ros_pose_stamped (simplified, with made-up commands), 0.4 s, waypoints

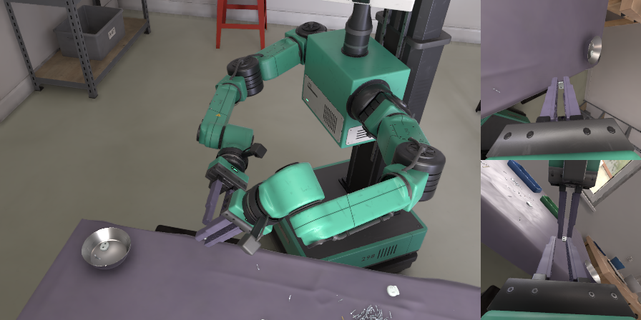R 534 350 731, 50 86 -7, 67 -33 66, 21. L 560 386 737, 55 -38 -74, 66 -35 67, 11. Camera 676 917 1402, -24 -71 -66, -94 33 0
right_pose: {position: {x: 0.5339, y: 0.3502, z: 0.7315}, orientation: {x: -0.463, y: -0.568, z: -0.672, w: 0.106}}
right_gripper: {position: 0.0206}
left_pose: {position: {x: 0.5598, y: 0.3861, z: 0.7375}, orientation: {x: 0.807, y: 0.469, z: 0.150, w: 0.325}}
left_gripper: {position: 0.0106}

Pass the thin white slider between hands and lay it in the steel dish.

right_pose: {position: {x: 0.5143, y: 0.2934, z: 0.7315}, orientation: {x: -0.466, y: -0.565, z: -0.673, w: 0.103}}
left_pose: {position: {x: 0.5930, y: 0.3745, z: 0.7425}, orientation: {x: 0.855, y: 0.390, z: 0.219, w: 0.264}}
left_gripper: {position: 0.0077}
